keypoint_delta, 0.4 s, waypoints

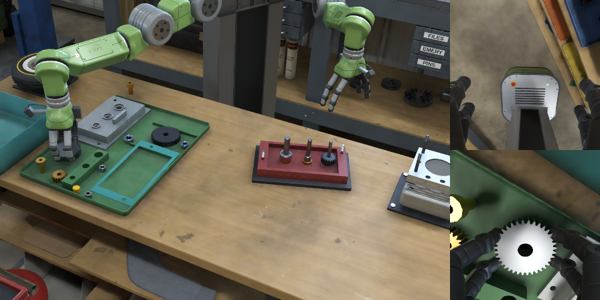R -412 956 1281, 0 100 0, -7 0 100, 52, tips 19 -33 146, 18 35 146, -18 35 146, -18 -34 146. L 394 953 1564, 0 100 0, -84 0 -54, 126, tips 18 74 147, 18 -74 147, -18 -74 147, -18 74 147. Base. Camera 984, 1 60 80, 100 -2 0

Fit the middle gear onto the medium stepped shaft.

R512444500499499514502499484t499532488i500453479m500453479r500547479 L500500500 B500500500
